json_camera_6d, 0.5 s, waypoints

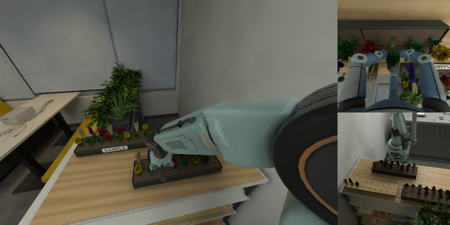R -39 251 565, -4 64 77, -94 -29 19, 32, tips 0 -25 145, 20 12 146, -21 12 145. Base. Camera 660, 0 -84 -54
{"arm": {"position": [-0.039, 0.251, 0.565], "rotation": [-0.345, 0.714, -0.610, -0.938, -0.289, 0.192], "gripper": 0.032, "thumb": [0.000, -0.025, 0.145], "index": [0.020, 0.012, 0.146], "middle": [-0.021, 0.012, 0.145]}, "base": [0.000, 0.000, 0.000]}

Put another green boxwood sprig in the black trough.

{"arm": {"position": [-0.039, 0.265, 0.573], "rotation": [-0.338, 0.711, -0.617, -0.939, -0.294, 0.176], "gripper": 0.015, "thumb": [0.000, -0.014, 0.142], "index": [0.005, 0.004, 0.138], "middle": [-0.006, 0.004, 0.139]}, "base": [-0.001, 0.001, 0.000]}
